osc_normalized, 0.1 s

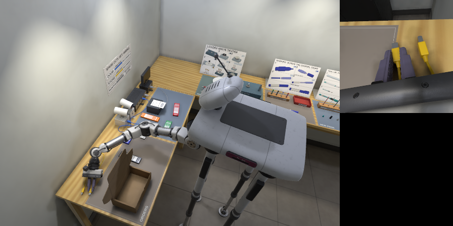R 696 486 18, -33 73 -60, 91 42 1, 14. Base. Camera 65 825 1276, 29 -66 -70, -89 -45 6

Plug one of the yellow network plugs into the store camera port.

[0.003, -0.038, 0.094, 0.000, 0.000, -0.028, 1.00, 0.000, 0.000, 0.000]
